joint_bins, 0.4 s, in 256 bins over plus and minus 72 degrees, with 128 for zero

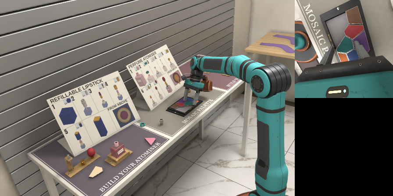R joints 41 4 103 21 83 65, 563 -326 913, 13 36 -92, 94 -35 0, 64. Camera 41 966 1701, 47 -75 -47, -87 -48 -10

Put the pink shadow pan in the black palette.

121 119 131 122 117 126 176
